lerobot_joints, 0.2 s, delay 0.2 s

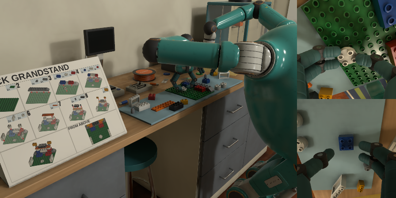R joints 132 66 -102 112 105 -72 68, 473 -146 71, 0 0 -100, 100 0 0, 41, tips 0 -30 145, 12 28 146, -12 29 146. L joints 108 55 -74 113 -90 87 -38, 455 86 34, 1 0 -100, -50 -87 0, 23, tips 0 22 130, 12 -16 130, -12 -18 131. Torso joints 375. Base. Camera -319 1129 494, 65 -67 -37, -72 -70 0
{"right_j1.pos": 132.1, "right_j2.pos": 66.1, "right_j3.pos": -101.8, "right_j4.pos": 112.3, "right_j5.pos": 105.4, "right_j6.pos": -72.0, "right_j7.pos": 68.4, "right_grip.pos": 33, "right_thumb_x.pos": 0.0, "right_thumb_y.pos": -29.7, "right_thumb_z.pos": 145.1, "right_index_x.pos": 11.5, "right_index_y.pos": 28.5, "right_index_z.pos": 146.4, "right_middle_x.pos": -11.5, "right_middle_y.pos": 28.8, "right_middle_z.pos": 146.2, "left_j1.pos": 107.8, "left_j2.pos": 55.1, "left_j3.pos": -73.7, "left_j4.pos": 112.6, "left_j5.pos": -90.1, "left_j6.pos": 87.5, "left_j7.pos": -38.4, "left_grip.pos": 18, "left_thumb_x.pos": 0.0, "left_thumb_y.pos": 22.4, "left_thumb_z.pos": 129.9, "left_index_x.pos": 11.5, "left_index_y.pos": -16.4, "left_index_z.pos": 129.9, "left_middle_x.pos": -11.5, "left_middle_y.pos": -18.1, "left_middle_z.pos": 130.9, "t1.pos": 375.2, "forward.pos": 0.0, "left.pos": 0.0, "turn_left.pos": 0.0}

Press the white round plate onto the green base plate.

{"right_j1.pos": 132.1, "right_j2.pos": 66.1, "right_j3.pos": -101.8, "right_j4.pos": 112.2, "right_j5.pos": 105.4, "right_j6.pos": -72.0, "right_j7.pos": 68.4, "right_grip.pos": 33, "right_thumb_x.pos": 0.0, "right_thumb_y.pos": -30.0, "right_thumb_z.pos": 145.2, "right_index_x.pos": 11.5, "right_index_y.pos": 28.6, "right_index_z.pos": 146.3, "right_middle_x.pos": -11.5, "right_middle_y.pos": 29.1, "right_middle_z.pos": 146.2, "left_j1.pos": 106.1, "left_j2.pos": 54.7, "left_j3.pos": -72.9, "left_j4.pos": 108.9, "left_j5.pos": -86.1, "left_j6.pos": 87.0, "left_j7.pos": -41.2, "left_grip.pos": 6, "left_thumb_x.pos": 0.0, "left_thumb_y.pos": 14.1, "left_thumb_z.pos": 126.0, "left_index_x.pos": 11.5, "left_index_y.pos": -11.4, "left_index_z.pos": 128.0, "left_middle_x.pos": -11.5, "left_middle_y.pos": -11.5, "left_middle_z.pos": 127.6, "t1.pos": 375.1, "forward.pos": 0.2, "left.pos": 0.0, "turn_left.pos": 0.0}
